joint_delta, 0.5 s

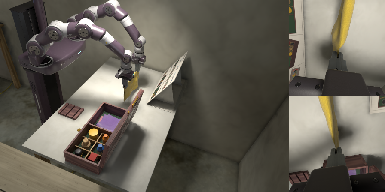R joints -19 49 17 63 0 50 -72, 550 -24 158, 1 0 -100, 100 1 1, 2. L joints 0 55 -5 88 -1 42 -90, 548 193 154, 1 1 -100, -100 -1 -1, 2. Torso joints 764. Base. Camera 972 -1059 1060, -20 73 -66, 93 35 11

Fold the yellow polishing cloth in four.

R486440561593500407514501 L499456543599498402503501 B500500500
